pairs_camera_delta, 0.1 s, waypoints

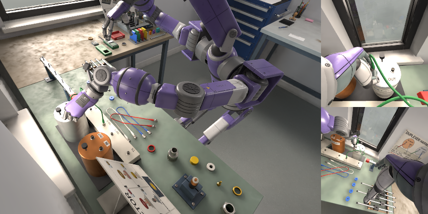R -189 -332 841, -3 76 65, -81 36 -46, 96, tips 15 -12 123, 21 106 124, 4 106 125, -13 107 122. L -341 28 710, -47 43 77, 50 -59 63, 2, tips 19 -35 105, 18 -59 107, 7 -44 70, -10 -40 63. Base. Camera 720, 11 -68 -73

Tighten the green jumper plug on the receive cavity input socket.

R: position x=-1 y=+0 z=+1 thumb thumb_x=+0 thumb_y=+0 thumb_z=+0 | L: position x=+0 y=-1 z=+1 rotation rx=-2.3 ry=+17.0 rz=+18.2 grip=-2 thumb thumb_x=+0 thumb_y=-15 thumb_z=-7 index index_x=+3 index_y=+16 index_z=-9 middle middle_x=+0 middle_y=+0 middle_z=-4 ring ring_x=+0 ring_y=-1 ring_z=-4 | base forward=+0 left=+0 turn_left=+0.0
